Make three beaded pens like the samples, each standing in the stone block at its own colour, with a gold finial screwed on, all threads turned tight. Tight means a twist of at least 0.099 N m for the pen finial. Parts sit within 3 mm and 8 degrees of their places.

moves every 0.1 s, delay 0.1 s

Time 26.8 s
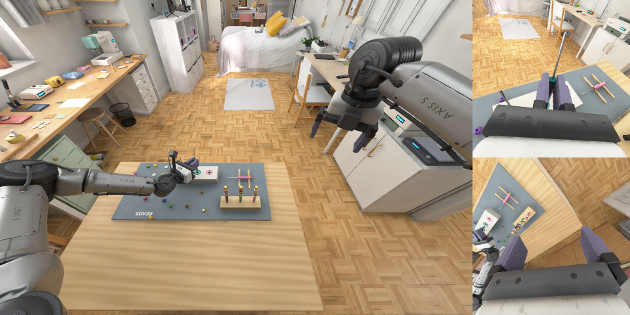C549 R564574328500600500585500447094e580542250 L452645370549516586587500450011e369589304

L498503500507500496500
L500503500e504500504
hold
hold
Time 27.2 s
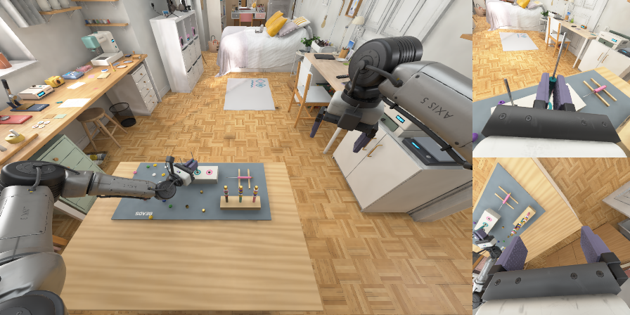C549 R564574328500600500585500447094e580542250 L451646370550509586587500450011e371590305

hold
hold
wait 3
L500506500
L499511499500501500500
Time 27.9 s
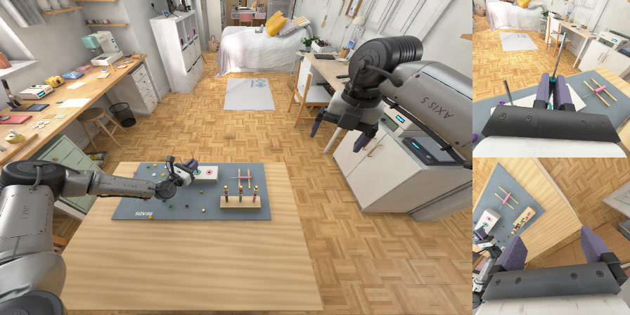C549 R564574328500600500585500447094e580542250 L451647370550509586587500450011e371590305

L500512499
L500512500
L500513500
L500513500
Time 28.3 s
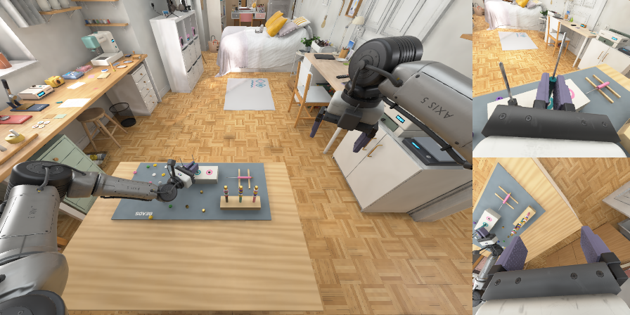C549 R564574328500600500585500447094e580542250 L451653370550509586586500449011e373593306

L500513500
L500512500500500500517
L500507500
hold
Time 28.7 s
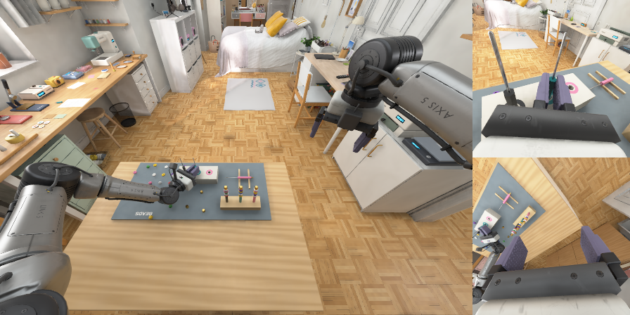C549 R564574328500600500585500447094e580542250 L451657370550509586586500449011e375595307

L500501500
hold
hold
hold
